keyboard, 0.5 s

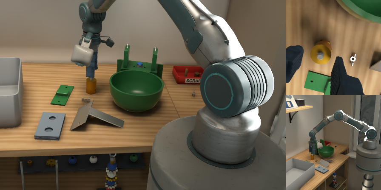R -145 643 1242, 0 100 0, -5 0 -100, 48. Base. Camera 741, 5 50 86, 100 -9 0

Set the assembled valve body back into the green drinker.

> d1 f12 w1
